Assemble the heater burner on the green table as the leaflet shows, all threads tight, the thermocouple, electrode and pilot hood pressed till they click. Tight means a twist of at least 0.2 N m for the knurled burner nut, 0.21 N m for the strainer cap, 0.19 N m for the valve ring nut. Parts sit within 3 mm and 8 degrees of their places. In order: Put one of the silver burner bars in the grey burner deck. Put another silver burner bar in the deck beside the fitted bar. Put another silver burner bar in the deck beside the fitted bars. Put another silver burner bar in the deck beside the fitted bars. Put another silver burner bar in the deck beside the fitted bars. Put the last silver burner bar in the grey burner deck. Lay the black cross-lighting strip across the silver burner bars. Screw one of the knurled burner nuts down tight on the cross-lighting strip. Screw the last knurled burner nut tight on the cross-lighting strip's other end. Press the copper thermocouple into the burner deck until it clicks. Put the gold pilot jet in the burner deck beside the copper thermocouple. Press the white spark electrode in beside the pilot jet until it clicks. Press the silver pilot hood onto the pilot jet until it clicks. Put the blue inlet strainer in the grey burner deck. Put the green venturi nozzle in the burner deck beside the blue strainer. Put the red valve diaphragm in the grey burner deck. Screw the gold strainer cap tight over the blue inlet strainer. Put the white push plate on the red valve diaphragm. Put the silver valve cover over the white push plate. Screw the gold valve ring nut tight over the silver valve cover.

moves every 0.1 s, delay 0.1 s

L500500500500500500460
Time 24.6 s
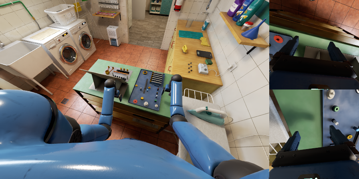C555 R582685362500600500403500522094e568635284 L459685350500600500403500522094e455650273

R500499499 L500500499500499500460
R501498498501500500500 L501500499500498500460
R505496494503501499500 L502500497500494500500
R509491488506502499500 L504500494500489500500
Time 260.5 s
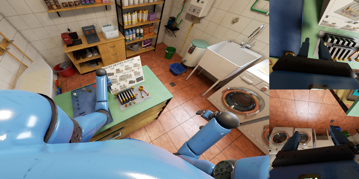C555 R624654297530590531429499571094e563652236 L437677370501600500587499549032e449643294

L433491501500486501500
L433488501500486501500
L433485501500486501500
L433485501500486500500
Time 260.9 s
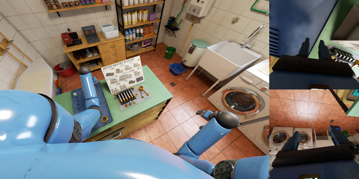C555 R624654297530590531429499571094e563652236 L407673370500600500575500566032e438640299

L433487501500486500500
L433492501500486501500
L433497501500486501500
L434499501500486501500
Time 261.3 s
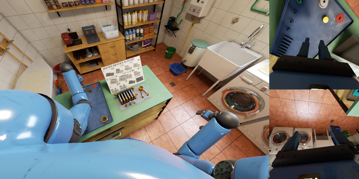C555 R624654297530590531429499571094e563652236 L378668370501600499559500581032e423631305

L438499501501486501500
L447499501501489501500
L460499500500492501500
L476499501500495501500
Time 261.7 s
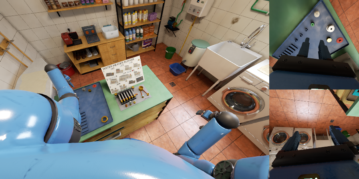C555 R624654297530590531429499571094e563652236 L353668370501600500543500590032e407617310

L489499501501497501500
L496499501
hold
hold
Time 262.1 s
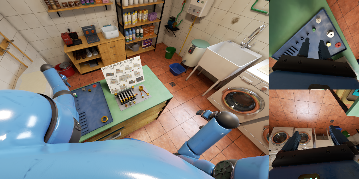C555 R624654297530590531429499571094e563652236 L348668370500600500539500592032e402611311

hold
L500501500
R500504500e500504500 L500504500e500503501
R500511500e500511500 L500510500e500510501
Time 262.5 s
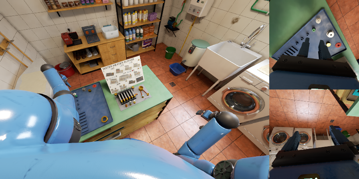C555 R624654297530590531429500571094e563652236 L348668370500600500539500592032e402611311

R500518500e500518500 L501517500e500517500
R500523500e498520498 L501523500e500520500
R500524500e497520497 L500525500e500520500
R500521500e499520499 L499522500e500519500
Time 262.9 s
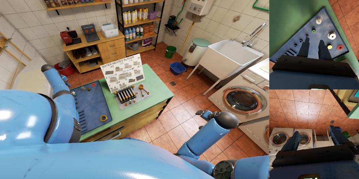C555 R624655297530590531429499571094e562651235 L348670370500600500539500592032e402610311

R500519500e500520500 L500519500e500520500
R500520500e500520500 L500519500e500520500
R501519500e501520500 L500519499e500520500
R500518499e501520501 L500518499e500520500
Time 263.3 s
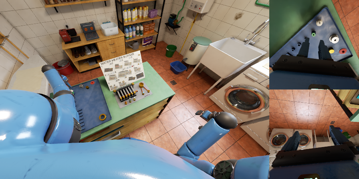C555 R624656297530590531429499571094e562651235 L348670370500600500539500592032e402610311

R500519499e500520500 L500519500e500520500
R500519500e500520500 L500519500e500520501
R500515500e503520503 L500515500e500519501
R500507500e504513504 L500507500e500513501
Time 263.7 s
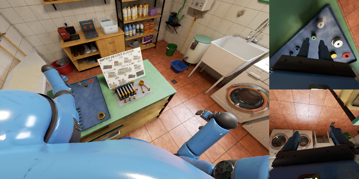C555 R624655297530590531429499571094e562651235 L348670370500600500539500592032e402610311

hold
hold
hold
hold
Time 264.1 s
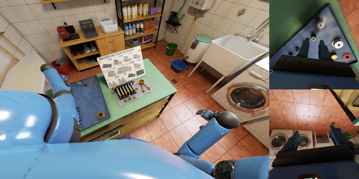C555 R624653297530590531429499571094e563652236 L348668370500600500539500592032e402611311

L500507499
L501513499
L501518499
L500519499
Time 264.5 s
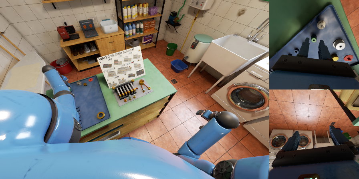C555 R624654297530590531429499571094e563652236 L348672370500600500539500592032e402612311

L500514499
L500507500
hold
hold
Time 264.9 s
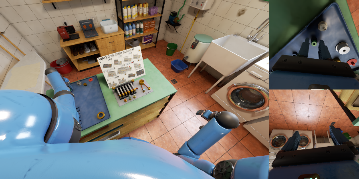C555 R624654297530590531429499571094e563652236 L348677370500600500539500592032e402611311

L500500500
hold
L500500500500500500469
hold
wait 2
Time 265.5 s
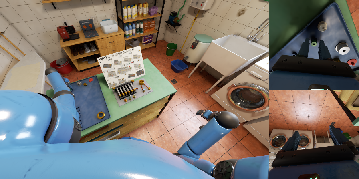C555 R624654297530590531429500571094e563652236 L348677370500600500539500592029e402611311

hold
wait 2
L500499500
L500497500
L500490500
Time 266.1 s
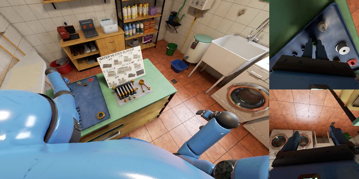C555 R624654297530590531429499571094e563652236 L348677370500600500539500592016e402611311

L501481500
L507467501501502502500
L516456501503504503500
L529463502506506505500
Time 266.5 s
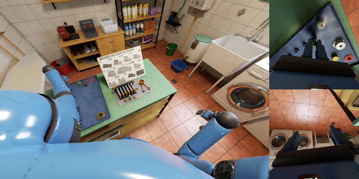C555 R624654297530590531429500571094e563652236 L349669370499600501541499591016e404614310

L539475503508508507500
L548485503509510507500
L558493505510512507500
L565499505509513507500
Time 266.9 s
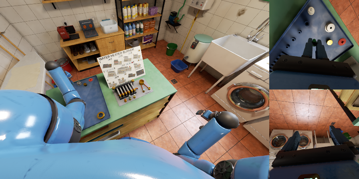C555 R624654297530590531430500571094e563652236 L365656371489598514551494586016e416628304

L568500504507514505500
L569500504504514502500
L570501503502514500500
L570501503501514500500
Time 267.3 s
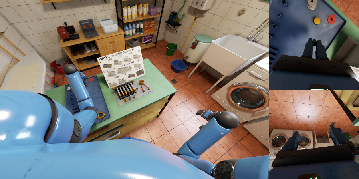C555 R624654297530590531430500571094e563652236 L394655373486595527568490573016e433640296

L570500503500515499500
L570500503500515499500
L570501503500514499500
L570501502500514498500
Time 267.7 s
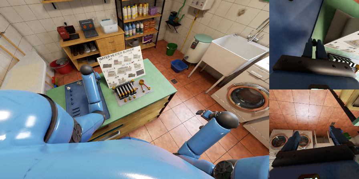C555 R624654297530590531430500571094e563652236 L424655375492595530582489556016e445644292

L570500502499514498500
L571500502499515499500
L571500503500515499500
L570500503500514498500
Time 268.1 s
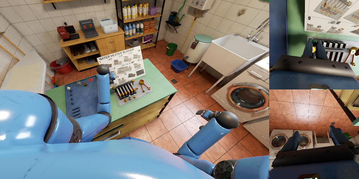C555 R624654297530590531430500571094e563652236 L455656376499595530592489537016e454645292

L570500502500514498500
L570501502500514499500
L570503502499514500500
L569507501497514500500
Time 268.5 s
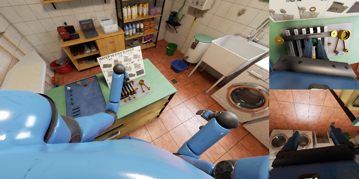C555 R624654297530590531430500571094e563652236 L485656377507595530598487517016e464643294

L569512500494515502500
L568516500491514504500
L567518499488514506500
L560517499488513507500
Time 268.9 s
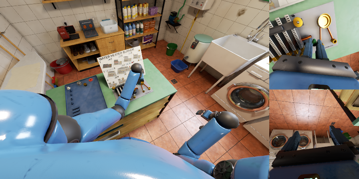C555 R624654297530590531430500571094e563652236 L515661377509598519600492497016e477636301

L549515499489510506500
L534511499492507504500
L518506499495504503500
L507502499
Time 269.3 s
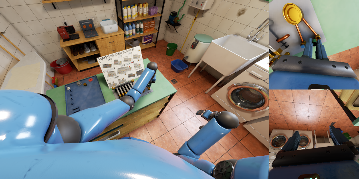C555 R624654297530590531430500571094e563652236 L536668376501600502598500482016e491623310

L502500500
hold
L500500500
hold
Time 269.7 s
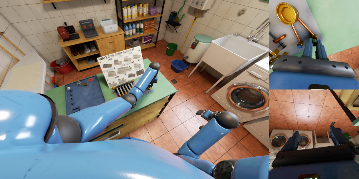C555 R624654297530590531429500571094e563652236 L539668376500600500598500481016e493621312

L500502500
L501507500500501500500
L501509500
L500507500
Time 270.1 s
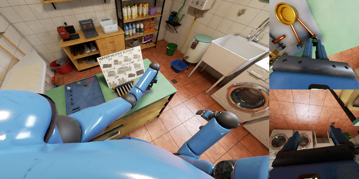C555 R624654297530590531429499571094e563652236 L539670377500600500598500481016e493621312

L500504500
hold
hold
L500502501
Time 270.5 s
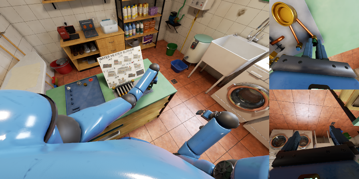C555 R624654297530590531429499571094e563652236 L539671377500600500598500480016e493621312

hold
hold
hold
L500503501
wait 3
L501503501
hold
L501503500
L500502500
hold
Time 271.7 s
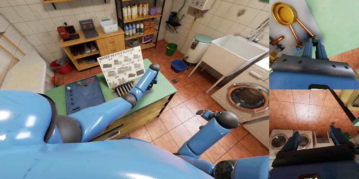C555 R624654297530590531429499571094e563652236 L539671377499600500598501480016e494621312

L499503500
L499503501
hold
hold
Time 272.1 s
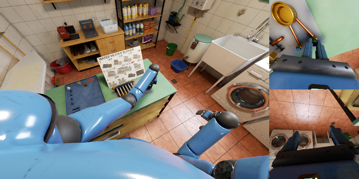C555 R624654297530590531429499571094e563652236 L539672377500600500598500480016e493621312

L500500500
L500501500
L500502500
L500502500
L500502500
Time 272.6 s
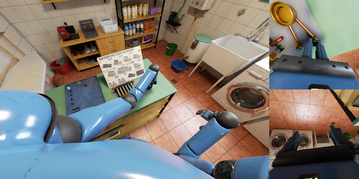C555 R624654297530590531429499571094e563652236 L539673376500600500598500480016e493621311

L500503500501500499500
L500503500
L500502501
L500502501
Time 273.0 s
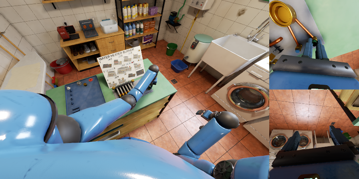C555 R624654297530590531429499571094e563652236 L539674376500600501598500480016e493622311

L500503501
L500503500501500500500
L500504500
hold
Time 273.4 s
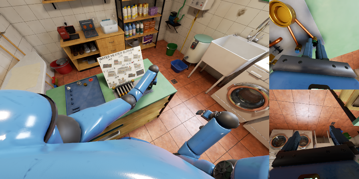C555 R624654297530590531429499571094e563652236 L539675377500600501598500480016e493622311

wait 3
L499503500
L500500501
hold
hold
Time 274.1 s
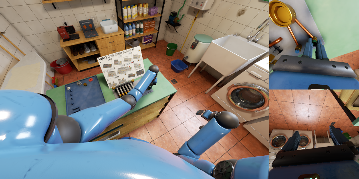C555 R624654297530590531429499571094e563652236 L539675377500600501598500480016e493622311

hold
hold
L500500501500500500510
hold
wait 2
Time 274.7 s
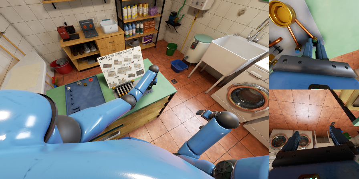C555 R624654297530590531429499571094e563652236 L539675377500600500598500480016e493622311

hold
hold
hold
L500493499
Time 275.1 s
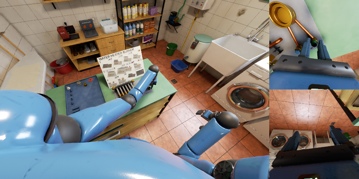C555 R624654297530590531429499571094e563652236 L539675377500600501598500480026e493622311

L500483499
L494468500502499499500
L485455500504498497500
L470457499507496495500
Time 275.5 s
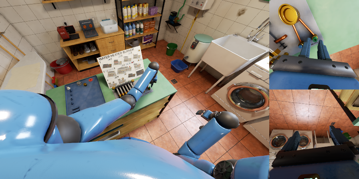C555 R624654297530590531429499571094e563652236 L538667377501600502598499481026e492622311

L455467498510494494500
L443477498512493493500
L435485498513492494500
L431493498511491496500
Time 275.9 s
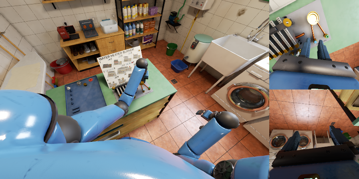C555 R624654297530590531429499571094e563652236 L520651376510598517599492488026e481633305

L429501497507490499500
L429507496503490501500
L430510496501490502500
L431509497500490502500
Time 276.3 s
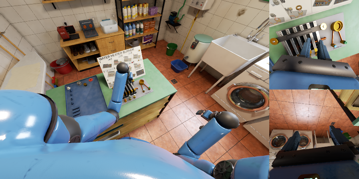C555 R624654297530590531429499571094e563652236 L486651374509595531599490503026e466642295

L432507498500490503500
L433504499500490503500
L434502501500490503500
L436499503499490502500
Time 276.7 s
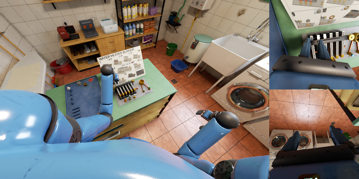C555 R624654297530590531429499571094e563652236 L460653374502595532598493516026e456645290

L438496506499490502500
L440492510500489502500
L443488515500488501500
L446483520500489500500
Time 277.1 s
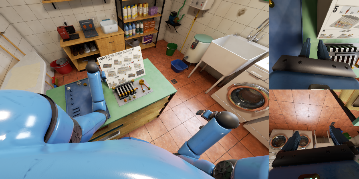C555 R624654297530590531429499571094e563652236 L433652376495595531595495531026e447643294

L449479525499490500500
L451477529497491500500
L453477532495493499500
L458479533492494498500
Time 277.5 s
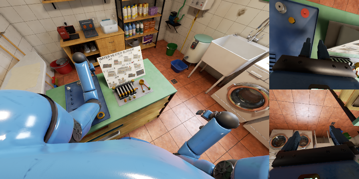C555 R624654297530590531429499571094e563652236 L408642388491596527589495546026e436633308

L464479530490493496500
L468478527489493495500
L474484523490494496500
L480493519492496497500
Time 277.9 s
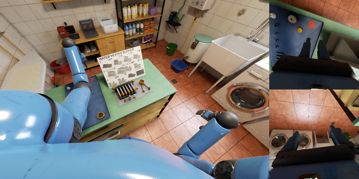C555 R624654297530590531429499571094e563652236 L394634400495599512584497554026e424611326

L484499515493497497500
L489499511495497498500
L494499506497498499500
L498500503
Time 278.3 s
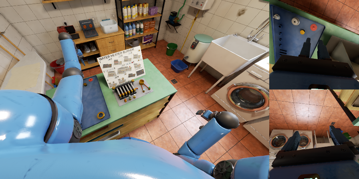C555 R624654297530590531429499571094e563652236 L386633406500600500581500559026e418590334

hold
hold
L500500500
R500500500
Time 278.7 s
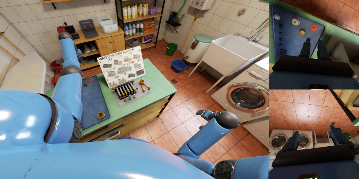C555 R624654297530590531429499571094e563652236 L385633407500600500580500559026e418587335

R500503500e500504500 L500503500e500505500
R500510500e500510500 L500509500e500511500
R500516500e500516500 L500516500e500517500
R500521500e499520499 L500521500e500521500
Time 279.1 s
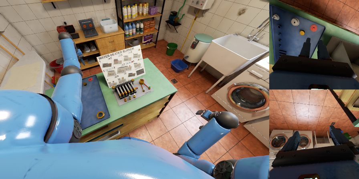C555 R624654297530590531429499571094e563651236 L385633407500600500580500559026e418586335

R500526500e497521497 L500526500e500523499
R500525500e497521497 L500526500e500523499
R500521500e499520499 L500522500e500522500
R500519499e500520500 L500519499e500521500
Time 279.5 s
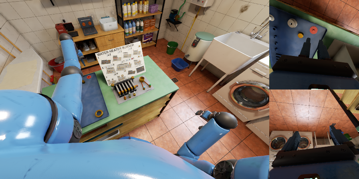C555 R624655297530590531429500571094e562652235 L385635407500600500580500559026e418588335

R500520499e500520500 L500519499e500521500
R500520500e500520500 L500519500e500520500
R500519500e501520501 L500519500e500520500
R500519500e500520500 L500520500e500520500
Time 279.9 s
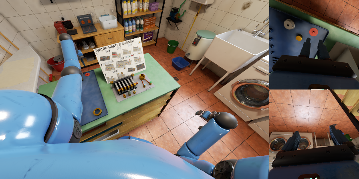C555 R624656297530590531429499571094e562652235 L385635407500600500580500559026e418588335

R500520500e500520500 L500520500e500520500
R500520500e500520500 L500520500e500521500
R500519500e500520500 L500519500e500521500
R500517500e502520502 L500516500e500520500
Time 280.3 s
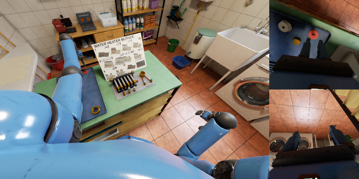C555 R624655297530590531429499571094e562651235 L385635407500600500580500559026e418587335

R500511500e504518504 L500511500e500516501
R500504500
hold
R500500499
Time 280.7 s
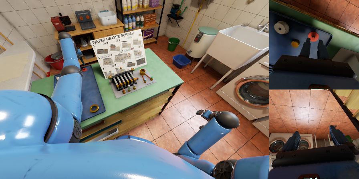C555 R624653297530590531429500571094e563652236 L385633407500600500580500559026e418587335

hold
hold
L500508499
L500516498
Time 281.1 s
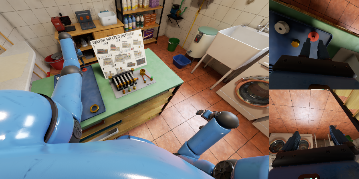C555 R624654297530590531429499571094e563652236 L385633407500600500580500559026e418587335

L499521498
L499523499
L500517500
L501509500
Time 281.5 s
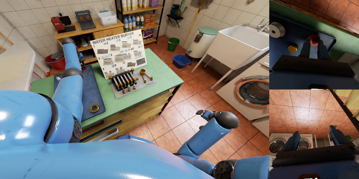C555 R624654297530590531429499571094e563652236 L385641406500600500580500559026e418590334

hold
hold
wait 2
L499500500
L499500499
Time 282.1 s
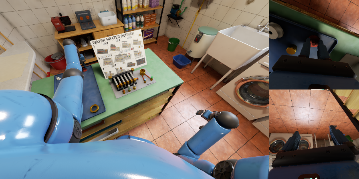C555 R624654297530590531429499571094e563652236 L385643407500600500580500559026e418591334

hold
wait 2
L500500500500500500474
hold
hold
